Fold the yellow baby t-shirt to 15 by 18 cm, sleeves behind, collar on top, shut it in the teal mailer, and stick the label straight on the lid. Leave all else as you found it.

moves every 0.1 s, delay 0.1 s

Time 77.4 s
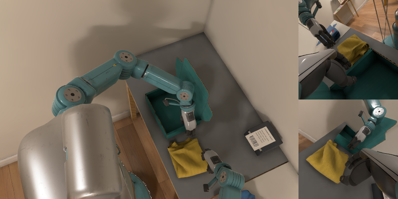C564 R566793313500600500477500597034t515522624i521571625m504571625e552735223 L546800358496599510462490592036t515479624i521428625m505428626e477730399

L499488499
L499488500
L499488499
L500489498
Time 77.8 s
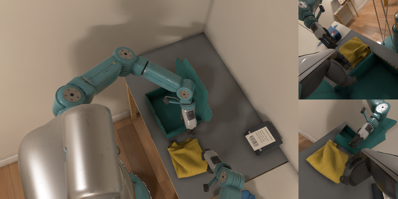C564 R566792313500600500477500597034t515522624i521571625m504571625e552735223 L545795358496599510462490592036t515479624i521428625m505428626e477726401

L499491498
L498493497499501500500
L497494492
L496494487499500500500
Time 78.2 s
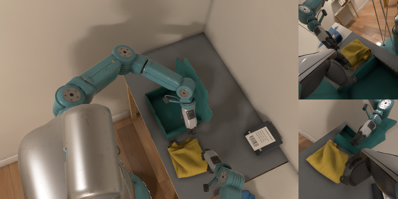C564 R566792313500600500477500597034t515522624i521571625m504571625e552735223 L545791356496600509462490592036t515479624i521428625m505428626e477725402

L495495481499500499500
L494495477498500499500
L493495474
L493496473499501500500
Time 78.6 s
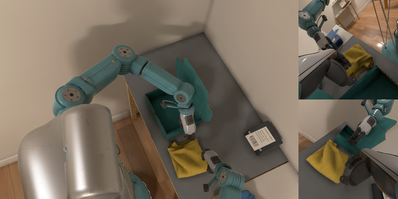C564 R566793313500600500477500597034t515522624i521571625m504571625e552735223 L543789348497600507462493592036t515479624i521428625m505428626e477725402

L494497472499501499500
L496498472498501499500
L497499474e508501494
L497500475498501500500e509501493
